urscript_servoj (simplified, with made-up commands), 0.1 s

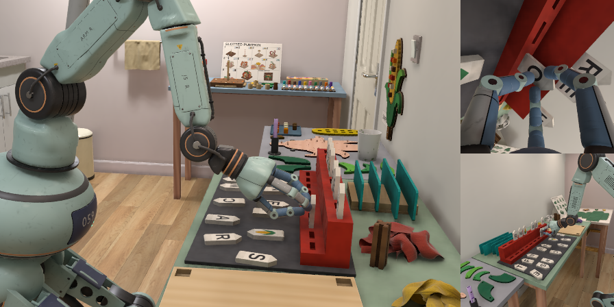R joints 18 30 125 -23 -49 8, 556 -122 812, 88 1 -48, 48 3 87, 20, tips 0 -13 144, 20 8 146, -19 6 146. Torso joints 155. Base. Camera 527 -1133 1204, -12 95 -27, 99 13 2
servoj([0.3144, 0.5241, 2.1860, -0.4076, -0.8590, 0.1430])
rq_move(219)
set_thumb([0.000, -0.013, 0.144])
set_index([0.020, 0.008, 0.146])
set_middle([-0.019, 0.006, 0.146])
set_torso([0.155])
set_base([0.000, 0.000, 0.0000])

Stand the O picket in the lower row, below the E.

servoj([0.3134, 0.5350, 2.1835, -0.4030, -0.8665, 0.1383])
rq_move(245)
set_index([0.010, 0.006, 0.143])
set_middle([-0.009, 0.005, 0.143])
